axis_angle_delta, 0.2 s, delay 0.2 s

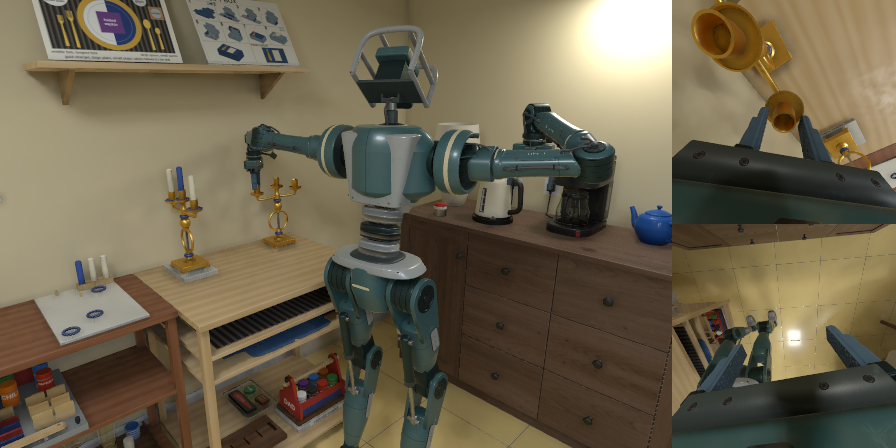R 299 -335 409, 0 0 -100, 0 -100 0, 110. L 157 781 292, 0 0 -100, -84 -54 0, 42. Base. Camera -1143 -745 696, 74 61 -28, 63 -77 -2

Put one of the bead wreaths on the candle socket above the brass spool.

right position: 0.0 0.0 0.0
left position: -0.4 -1.0 4.6; rotation: 0.69 0.14 0.71 0.7
